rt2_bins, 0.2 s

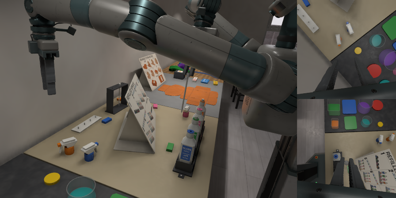R 365 132 400, 8 33 -94, 98 -20 1, 13. L 791 381 319, 0 0 -100, -87 50 0, 49. Base. Camera 252 879 563, 31 -88 -36, -93 -36 9

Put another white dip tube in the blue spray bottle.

0 113 137 110 127 128 142 231 128 128 128 128 128 128 158 128 128 128
